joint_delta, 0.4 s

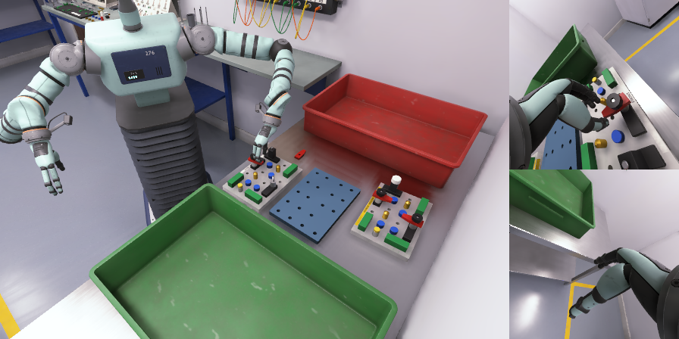R joints 37 55 -7 121 85 -117 77, 508 -291 193, 0 0 -100, 100 0 0, 81, tips 13 -10 103, 18 89 104, 3 90 105. L joints 37 79 -37 104 108 -54 -11, 496 321 86, 0 0 -100, -66 75 0, 30, tips 13 -19 104, 20 -61 106, 5 -61 106. Torso joints 201. Base. Camera 1290 37 783, -71 23 -67, 33 94 -3

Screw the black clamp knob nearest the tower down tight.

Rt500500500 L493481493487481511491501t500500500i500500500m500500500 B500500500
